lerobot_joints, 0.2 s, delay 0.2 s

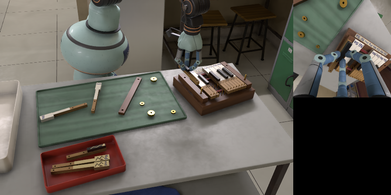R joints 47 25 101 8 50 -81, 320 -357 143, -2 2 -100, 88 48 -1, 15, tips 0 -13 148, 14 9 147, -13 9 147. Torso joints 251. Base. Camera 192 -1398 818, -2 78 -63, 100 4 1
{"j1.pos": 47.0, "j2.pos": 24.7, "j3.pos": 100.8, "j4.pos": 8.3, "j5.pos": 50.3, "j6.pos": -80.7, "grip.pos": 10, "thumb_x.pos": 0.0, "thumb_y.pos": -13.3, "thumb_z.pos": 147.6, "index_x.pos": 13.6, "index_y.pos": 8.9, "index_z.pos": 147.2, "middle_x.pos": -13.4, "middle_y.pos": 9.2, "middle_z.pos": 147.4, "t1.pos": 250.9, "forward.pos": 0.0, "left.pos": 0.0, "turn_left.pos": 0.0}

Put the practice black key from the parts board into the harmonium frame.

{"j1.pos": 40.4, "j2.pos": 32.4, "j3.pos": 86.1, "j4.pos": 7.3, "j5.pos": 57.8, "j6.pos": -72.3, "grip.pos": 0, "thumb_x.pos": 0.0, "thumb_y.pos": 1.2, "thumb_z.pos": 140.5, "index_x.pos": 7.2, "index_y.pos": -2.3, "index_z.pos": 141.9, "middle_x.pos": -7.8, "middle_y.pos": -0.6, "middle_z.pos": 142.9, "t1.pos": 250.9, "forward.pos": 0.0, "left.pos": 0.2, "turn_left.pos": 0.0}
